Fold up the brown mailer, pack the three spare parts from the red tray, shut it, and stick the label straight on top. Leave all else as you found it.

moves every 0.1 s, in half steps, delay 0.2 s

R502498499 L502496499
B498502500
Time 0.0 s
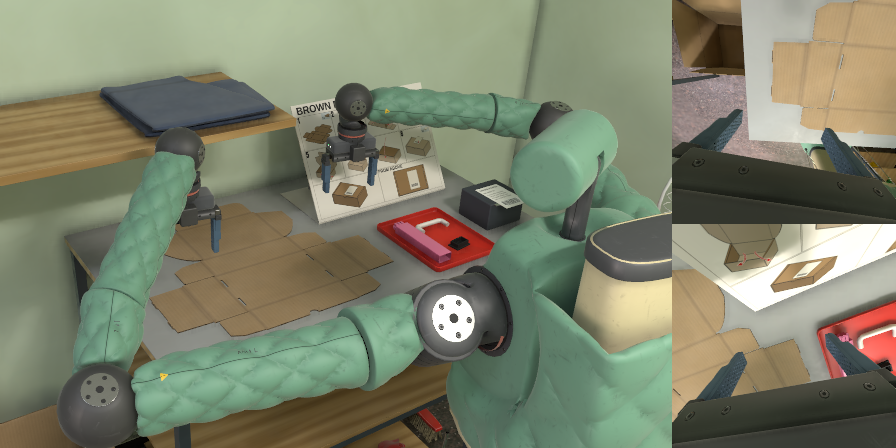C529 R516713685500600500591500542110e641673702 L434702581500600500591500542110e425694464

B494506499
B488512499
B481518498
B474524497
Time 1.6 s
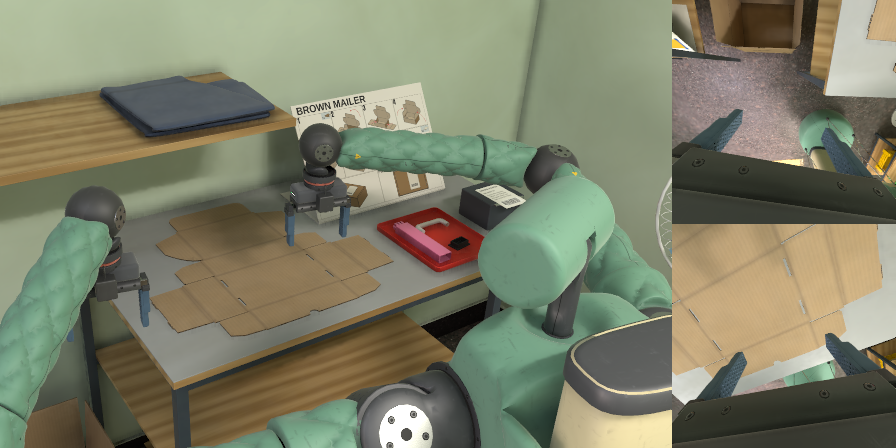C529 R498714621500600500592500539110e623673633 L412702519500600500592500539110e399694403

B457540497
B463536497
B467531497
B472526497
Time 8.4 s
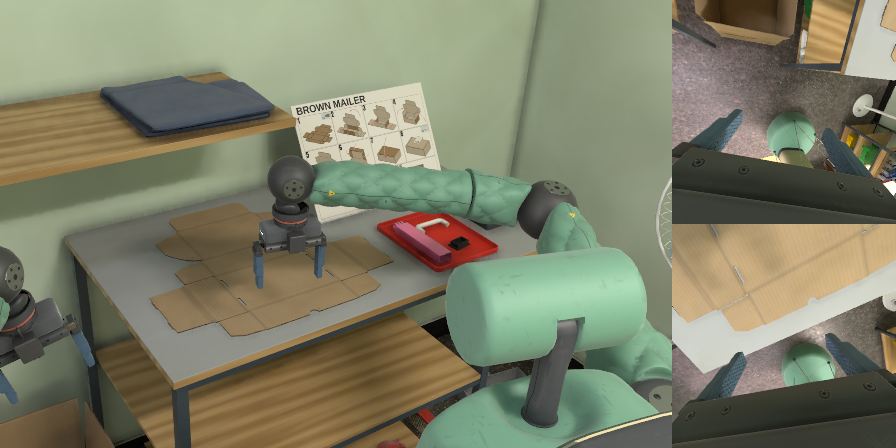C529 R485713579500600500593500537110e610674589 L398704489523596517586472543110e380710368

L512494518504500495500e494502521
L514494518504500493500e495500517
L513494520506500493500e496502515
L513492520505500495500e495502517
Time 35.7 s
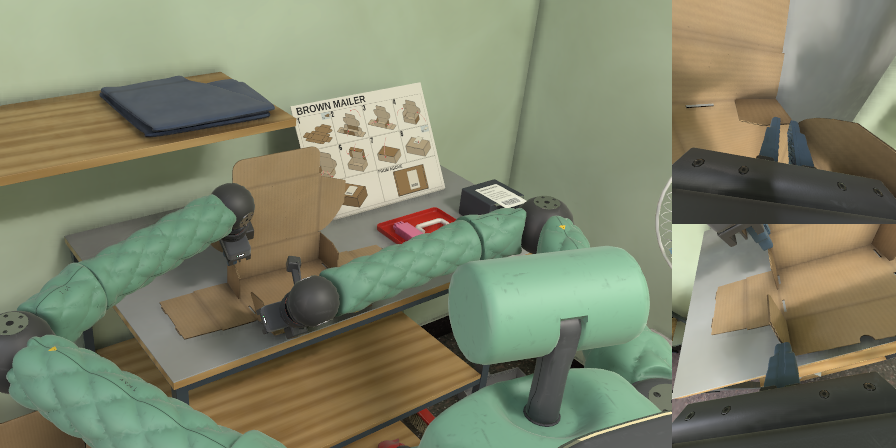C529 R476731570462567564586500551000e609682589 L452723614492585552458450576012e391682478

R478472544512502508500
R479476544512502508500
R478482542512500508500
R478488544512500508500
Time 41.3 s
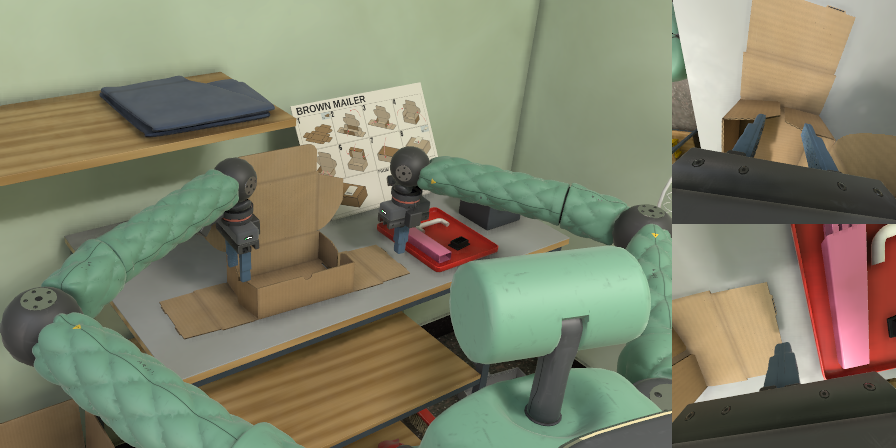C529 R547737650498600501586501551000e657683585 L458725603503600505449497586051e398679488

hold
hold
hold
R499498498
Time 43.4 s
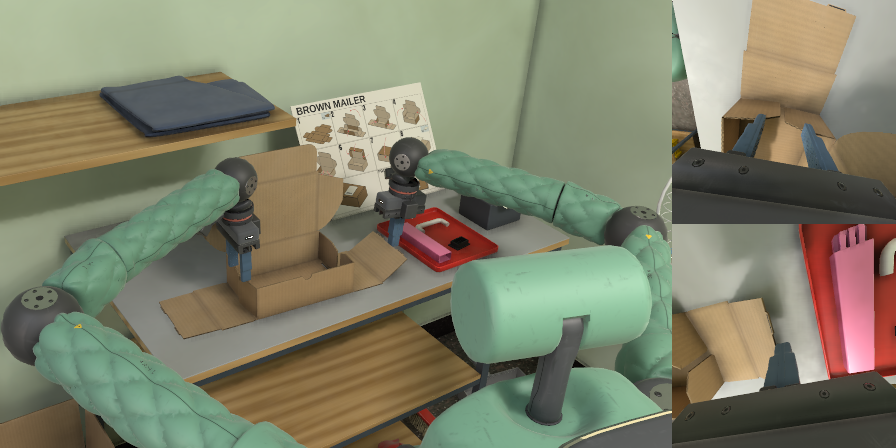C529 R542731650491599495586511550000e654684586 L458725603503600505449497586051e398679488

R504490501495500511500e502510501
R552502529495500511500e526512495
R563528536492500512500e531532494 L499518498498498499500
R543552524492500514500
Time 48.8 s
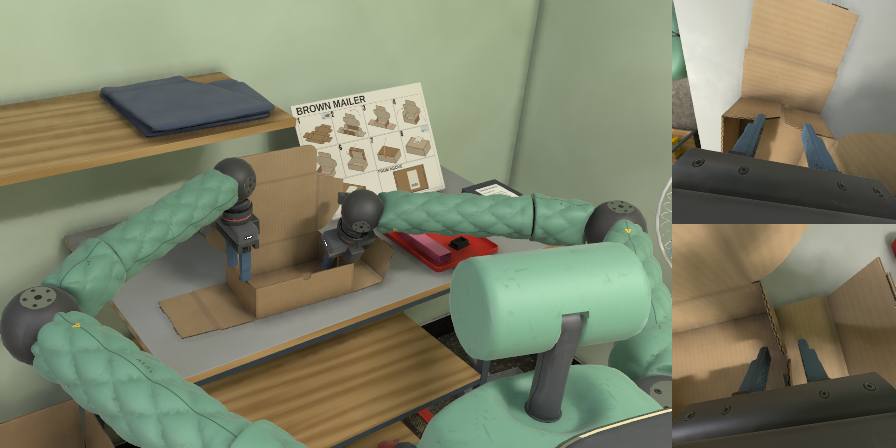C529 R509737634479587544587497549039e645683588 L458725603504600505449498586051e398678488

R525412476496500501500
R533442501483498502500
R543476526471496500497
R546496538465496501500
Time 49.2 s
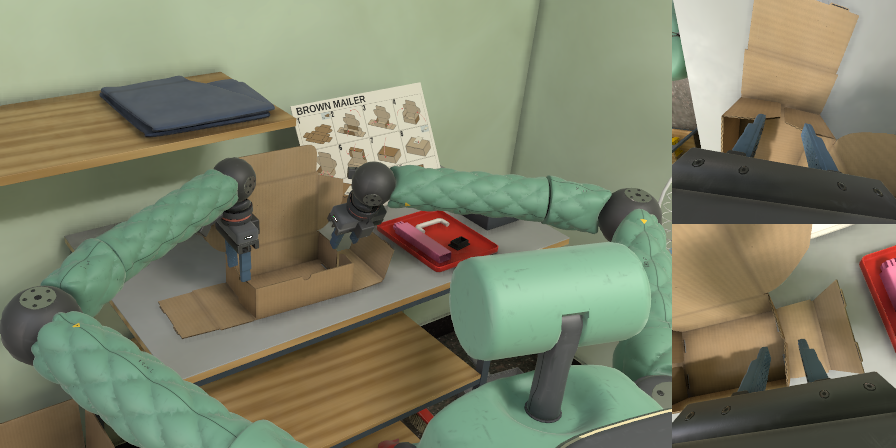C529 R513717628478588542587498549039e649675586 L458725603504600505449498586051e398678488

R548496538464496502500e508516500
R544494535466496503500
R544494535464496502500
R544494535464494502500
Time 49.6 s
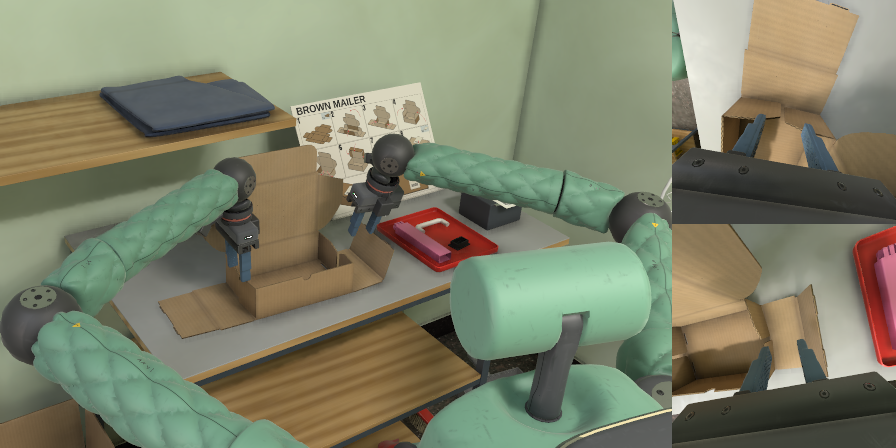C529 R522716635476595520585511551036e654676585 L458725603504600505449498586051e398678488

R545494533466494503497
R532506526473496501500
R515524513482498499497
R498538499490500499500
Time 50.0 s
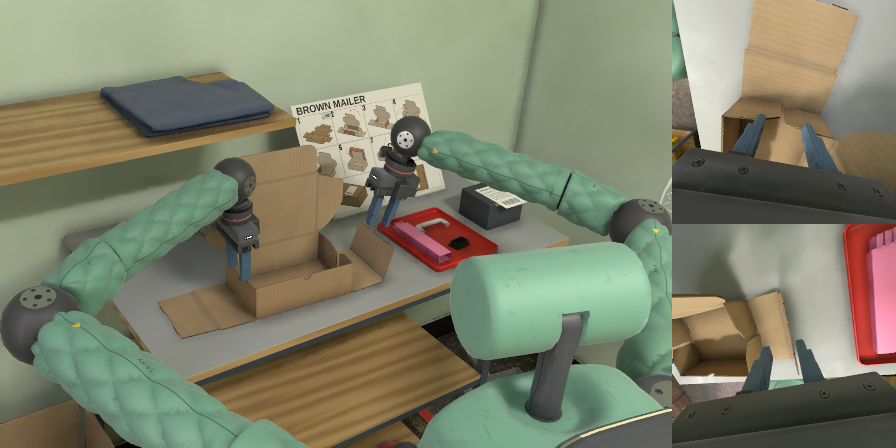C529 R532715644474596491583527549033e655680585 L458725603504600505449498586051e398678488

R490546493498500499495
R486550490
R486548490
R490530493500500500500e487514503
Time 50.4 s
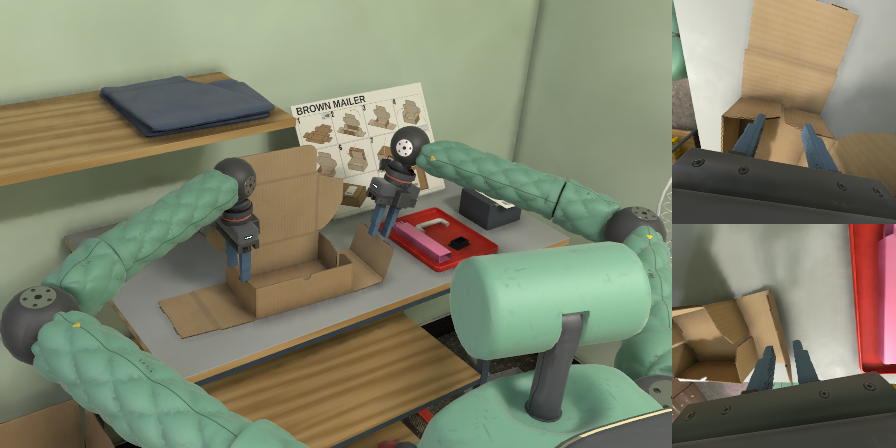C529 R533723645474595485583530548025e654685586 L458725603504600505449498586051e398678488

hold
hold
hold
hold
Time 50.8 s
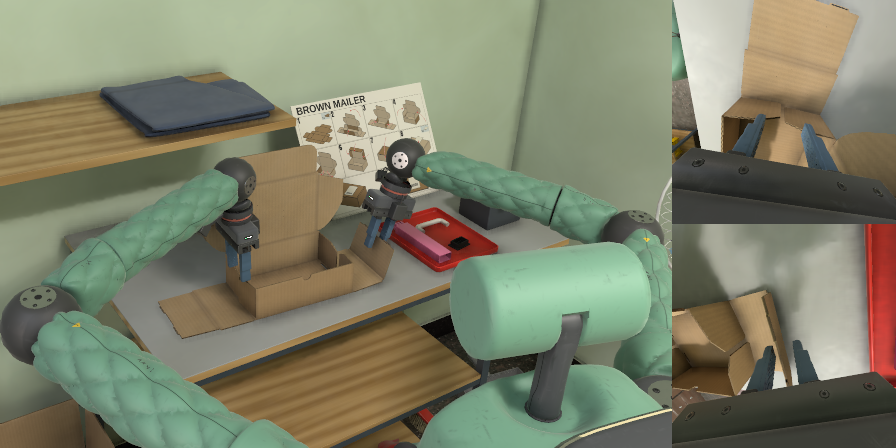C529 R531730643474595485583530548025e653687586 L458725603504600505449498586051e398678488

hold
hold
R498498499
hold
R499498498
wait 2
R497498497499500504490
R497498495496502507474
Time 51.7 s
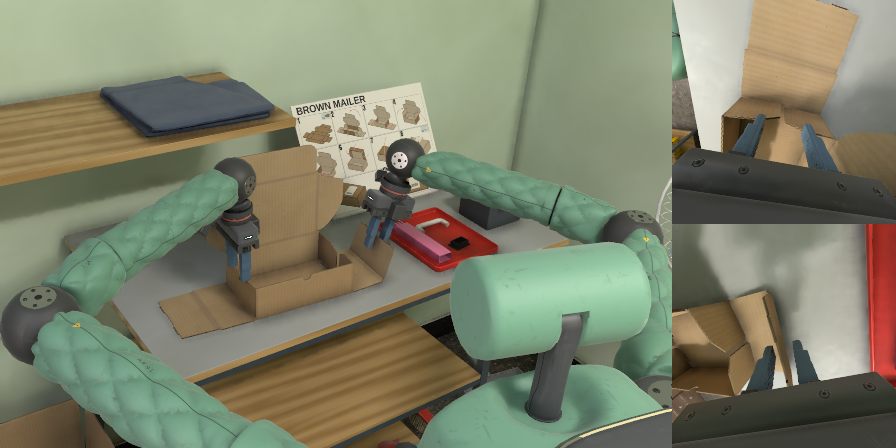C529 R530730644474595485583530548025e653687586 L458725603504600505449498586051e398678488

hold
hold
hold
R497494497501500498500
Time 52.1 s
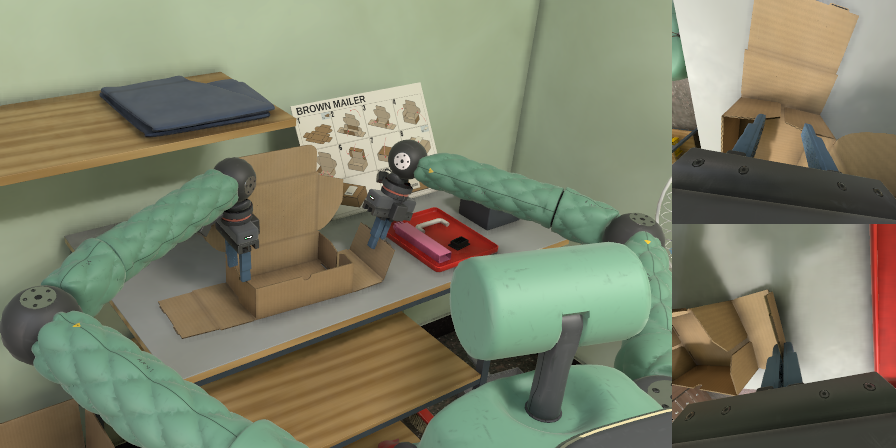C529 R530730643471594484582534547002e654688586 L458725603504600505449498586051e398678488

R491476493508500488500
R484456489513500475500
R475446485517500469500
R468446481517500467500
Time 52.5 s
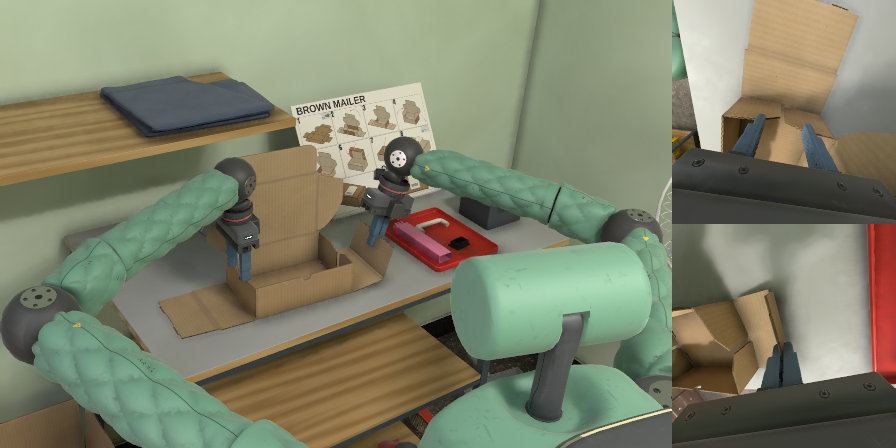C529 R529727643477596487584526548002e652686586 L458725603504600504449498586051e398678488

R459452476517500469500
R452456472517500469500
R443462466519500468500
R439468465520500466500
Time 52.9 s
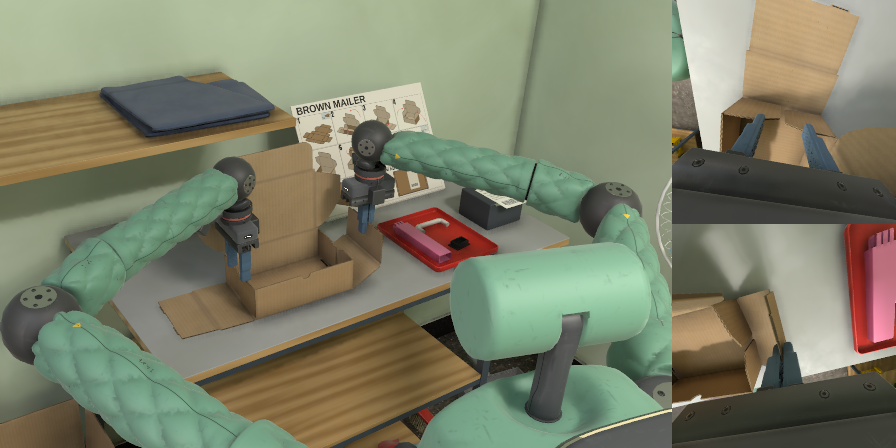C529 R523717639502600501587497549002e640673588 L458725603504600503449499586051e398678488

R437478464520500466500e388450492
R443486466519500470500e393436483
R465492478511500482500e427456486
R491498493504500495500e470490496
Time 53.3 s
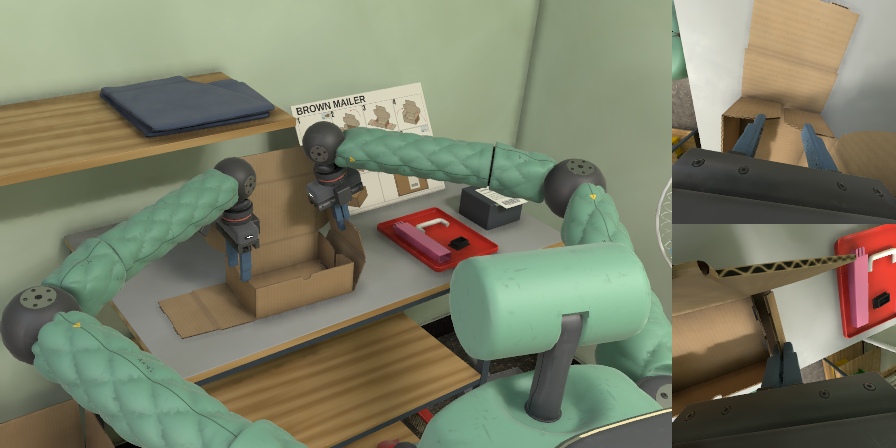C529 R511712632527595515582468547002e620661587 L458725603504600504449498586051e398678488

R522506512
R544512522
R549520526
R542526522500500500522
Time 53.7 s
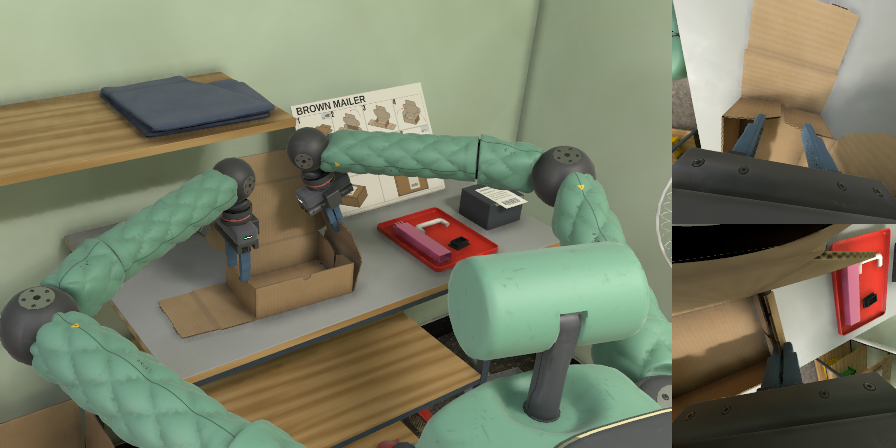C529 R509712631533593519580462546002e613654585 L458725603504600505449498586051e398678488

R523518513
R508504502
R502498499
R501490498
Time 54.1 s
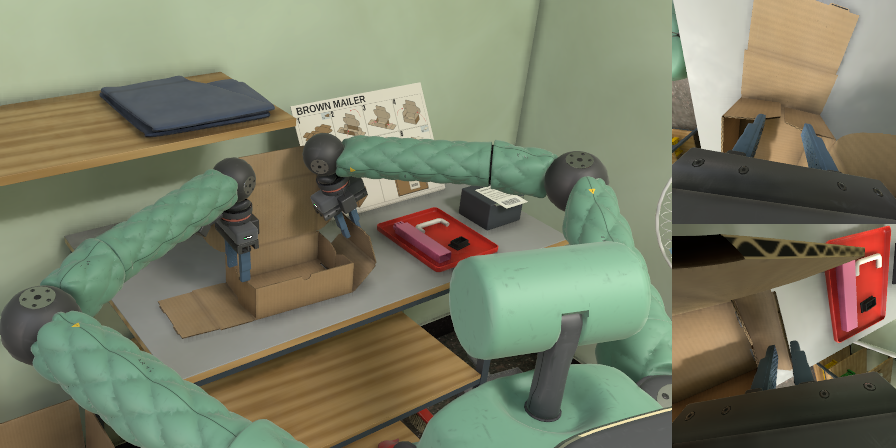C529 R517717636532593519580463546024e620656586 L458725603504600505449498586051e398678488

R491456493499500504500
R486424490495500509500
R510440503487500523500
R542476520477500539497
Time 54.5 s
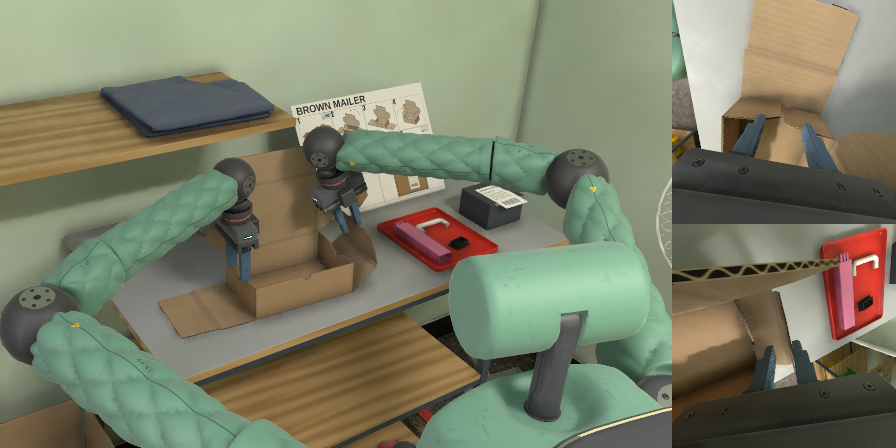C529 R516711635531593518581465547024e620655585 L458725603504600505449498586051e398678488

R567504535472502548500
R572512541471500552510
R555530532472498555505e595582501
R538544521474498555514
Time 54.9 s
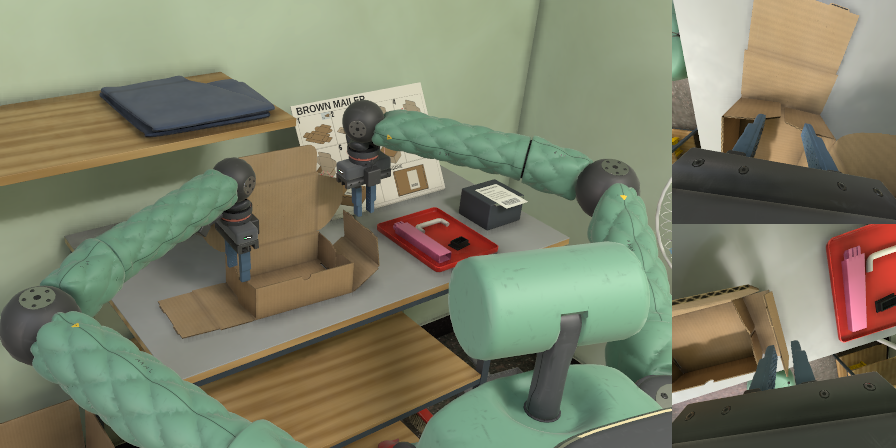C529 R525706640503600502587497549021e635660586 L458725603504600505449498586051e398678488

R522556512479498554500
R512562510481498555518
R510566509480498557500
R510558509481498553500
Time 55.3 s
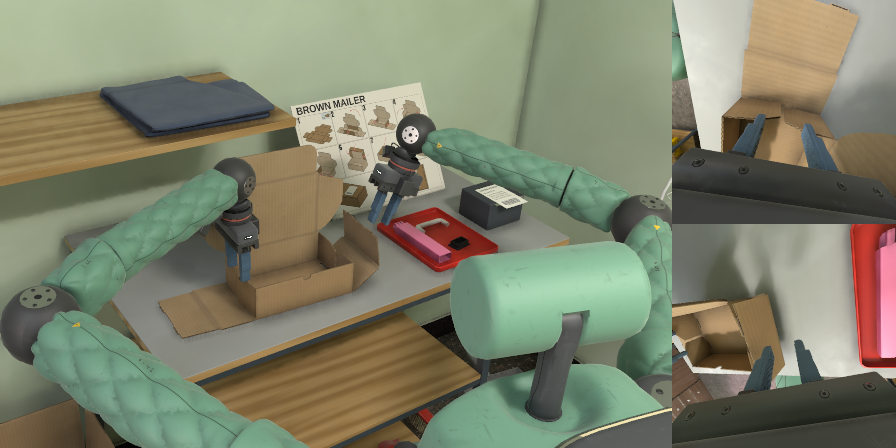C529 R532714645468594486580535548030e656677585 L458725603504600505449498586051e398678488

R507534504488498534500
R502510501
R495496496499500502500
hold
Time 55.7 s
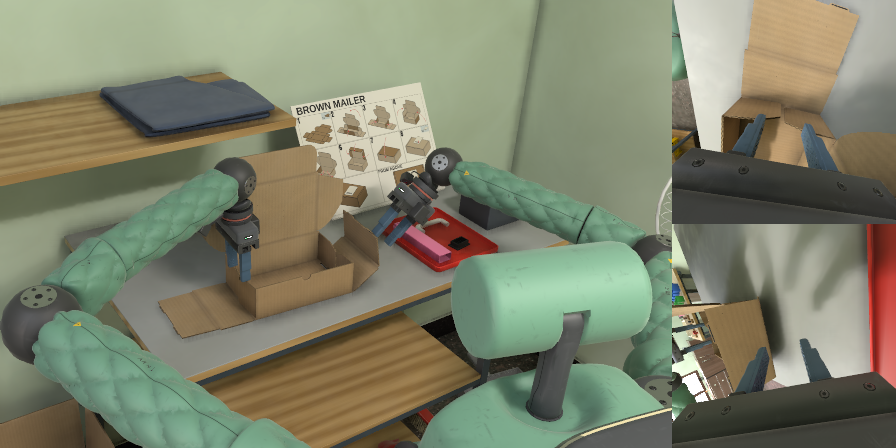C529 R534727647438574474561566543044e667697582 L458725603503600504449498586051e398678488

R495500495499500502504
R468508481494498513500e477522508
R439514466490496522506
R424510458494496523500
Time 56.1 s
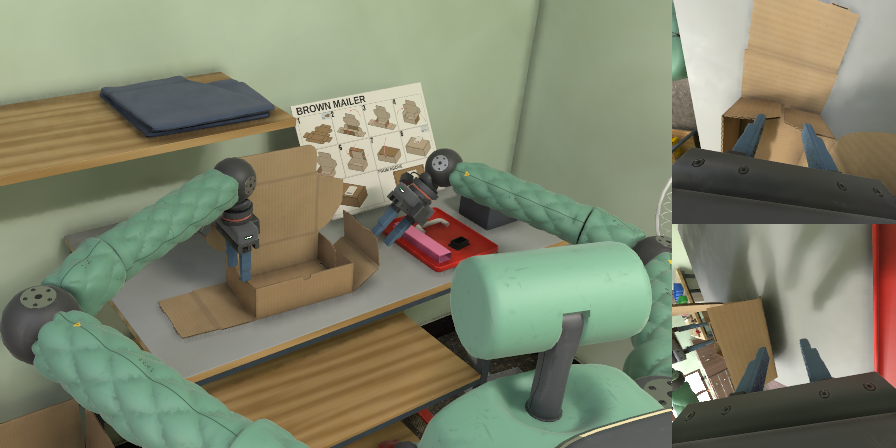C529 R533727646436572473560568543044e667698582 L458725603504600505449498586051e398678488

R428494461501498519500
R442480469511498511500
R453470476521500506500
R456472479530504498500e483470508
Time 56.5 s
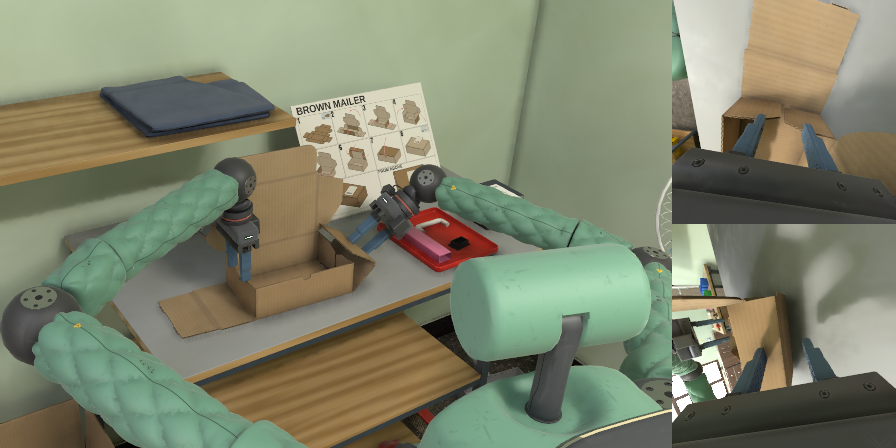C529 R519728638427561470548577542050e663705583 L458725603504600505449498586051e398678488

R457480482533508493503
R463490484528508489500
R473502486520508487504
R475504487518508486500
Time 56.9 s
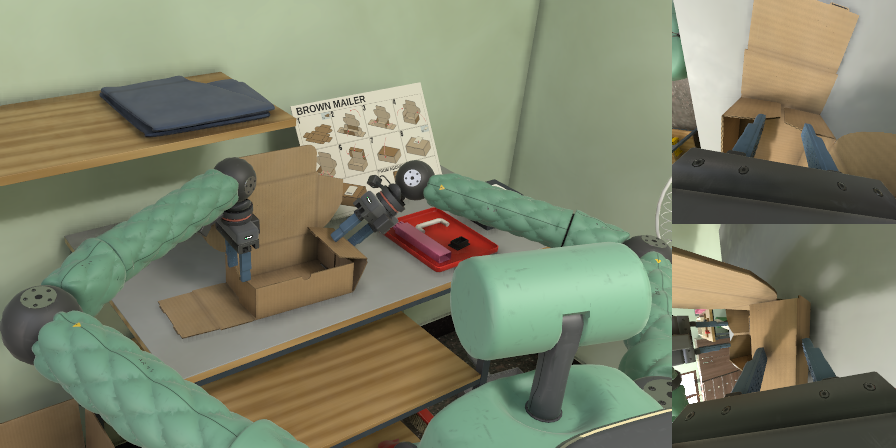C529 R510723635428568486551566556053e661699584 L458725603504600505449498586051e398678488

R480504484516508486500
R490506476516510480500
R500510471518512474500
R501514482521514470500
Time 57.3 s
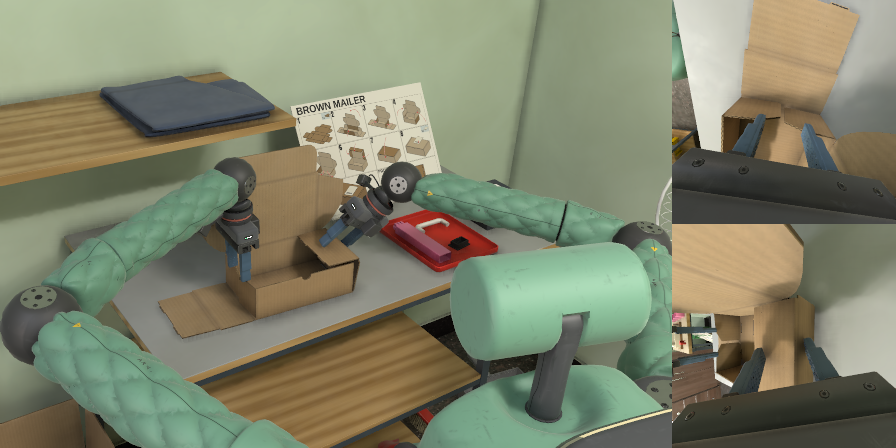C529 R505725632435576500561552560054e658692585 L458725603504600505449498586051e398678488

R497520495521514470494
R498524501520514472500
R499526504520516472500e448462508
R499524504522516473500e446464508
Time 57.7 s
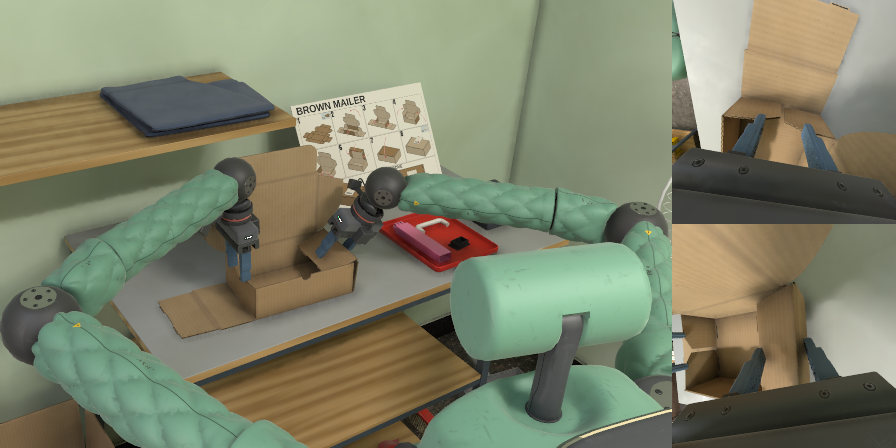C529 R505729629453586518575529559054e654682586 L458725603504600505449498586051e398678488

R496522505524516473500
R496524507523516477500
R498524508519514483491
R516514511
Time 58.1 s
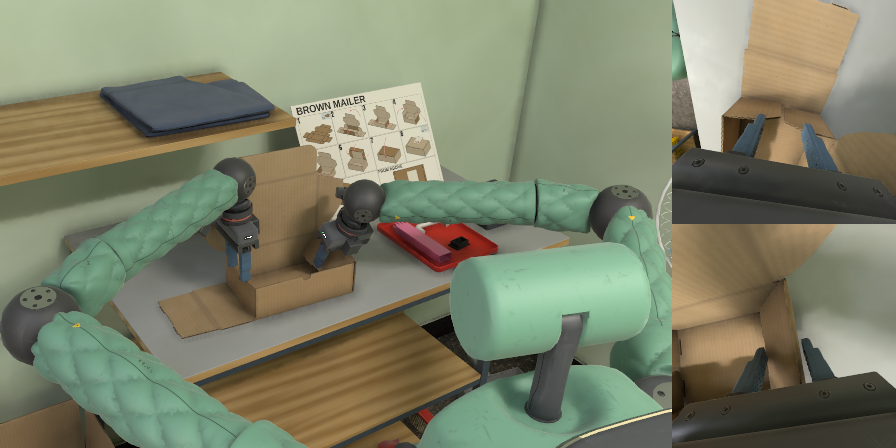C529 R504734631472589537585505552048e645674587 L458725603504600505449498586051e398678488

R527504514504502499500
R524498511
hold
hold
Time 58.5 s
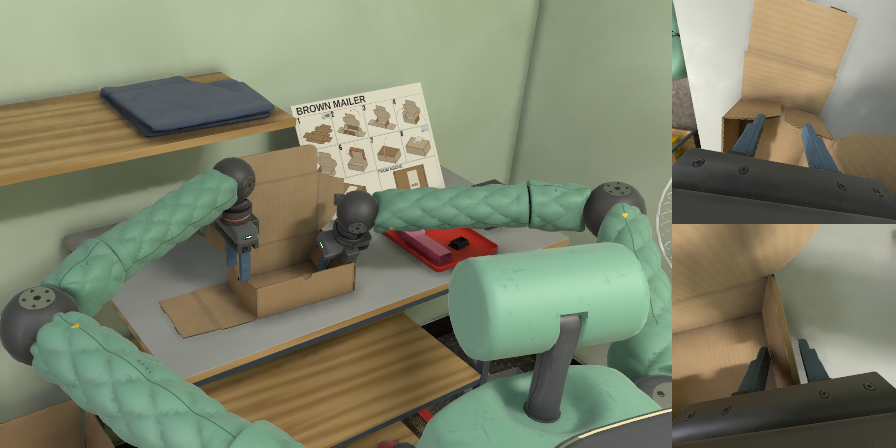C529 R507737633479587544588497548040e642672587 L458725603504600505449498586052e398678488

hold
hold
R506494502500498500460
hold
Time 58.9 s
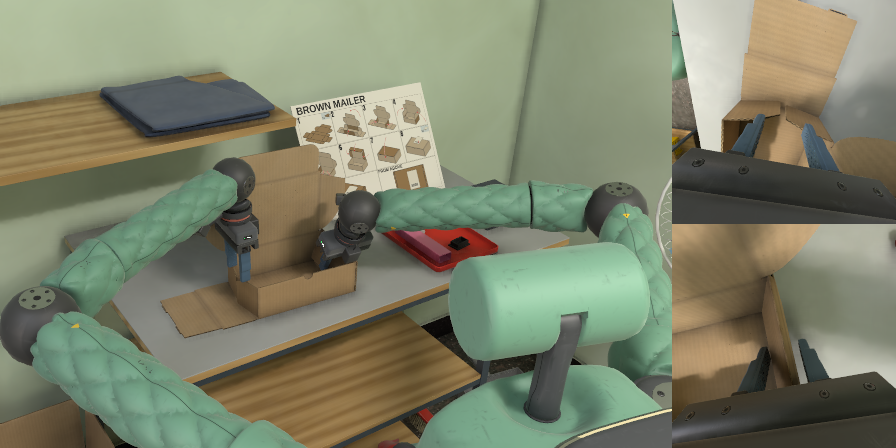C529 R507737633479587544588497548040e642672587 L458725603504600505449498586052e398678488

hold
hold
R499502498
R499508498
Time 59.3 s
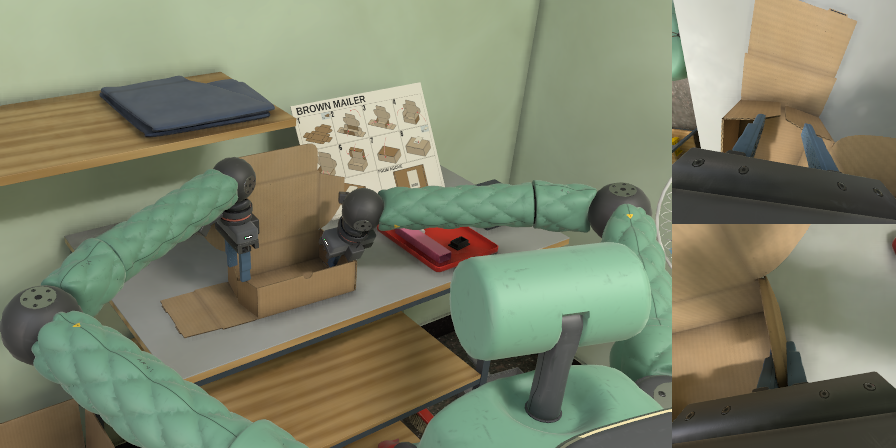C529 R508737634478588543587498549008e644672587 L458725603504600504449498586052e398678488

R499518496502502499497
R497524495
R497532495
R497542495503502497508
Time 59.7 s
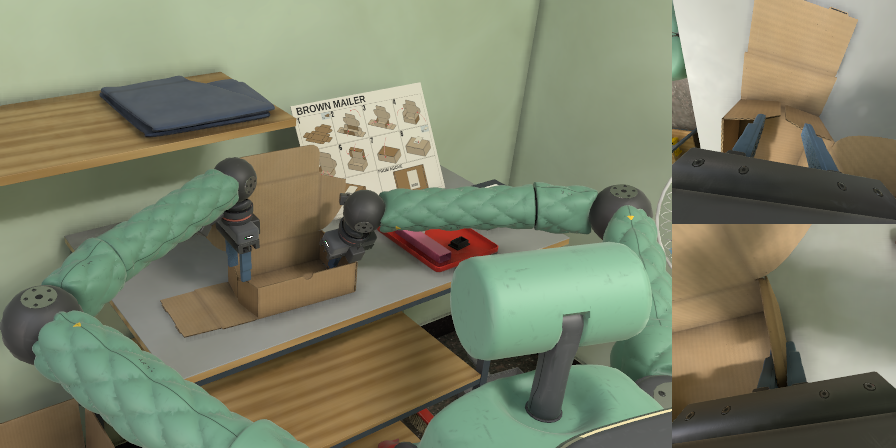C529 R509738634477587543587499549008e644673587 L458725603504600505449498586052e398678488

R497550495
R496542499505502497500
R496540499507502498514
R494538500
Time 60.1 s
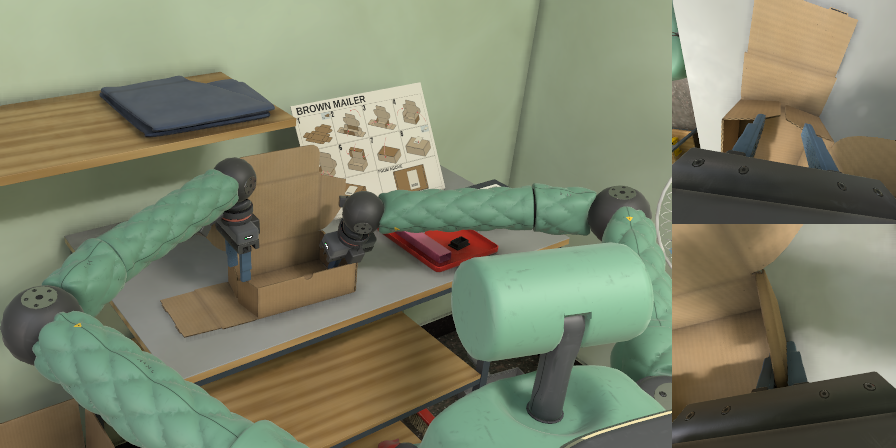C529 R509739633478589541587499549009e644674587 L458725603504600505449498586052e398678488

R494532500508502500516
R493504502509500505500
R493474502509498507500
R495470503509500507500
